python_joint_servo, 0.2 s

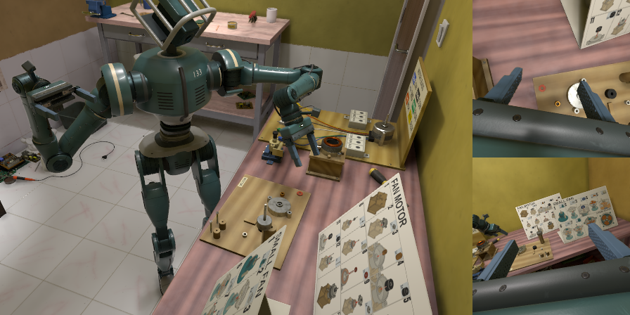R joints 1 43 76 139 -69 86 -1, 282 -352 380, 85 53 -7, 53 -85 -2, 110. L joints 88 63 -81 119 -121 87 74, 503 293 175, 54 17 -82, 31 -95 0, 87. Torso joints 473. Base. Camera 1212 -329 804, -73 37 -57, 44 90 3
right.servo_j([0.024, 0.752, 1.320, 2.418, -1.199, 1.497, -0.019])
right.gripper.move(0.110)
left.servo_j([1.538, 1.092, -1.412, 2.081, -2.104, 1.516, 1.286])
left.gripper.move(0.087)
torso.move(0.473)
base.move(0.000, 0.000, 0.000)

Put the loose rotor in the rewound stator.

left.servo_j([1.531, 0.948, -1.411, 2.013, -2.128, 1.520, 1.283])
